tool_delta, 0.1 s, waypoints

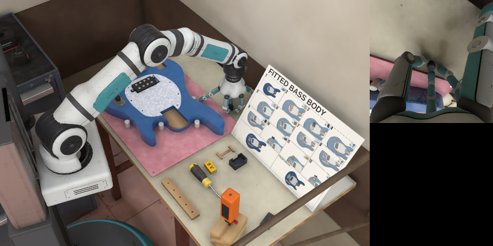R 153 1344 1303, 0 100 0, 9 0 -100, 28, tips 0 -22 146, 112 -37 130, 13 18 147, -12 17 147, -112 -36 130. Base. Camera 1354, -1 74 67, 100 2 0

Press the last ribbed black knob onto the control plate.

R500500500499500499493t500504501i502500497m497496500r503496500l500500500 B500500500
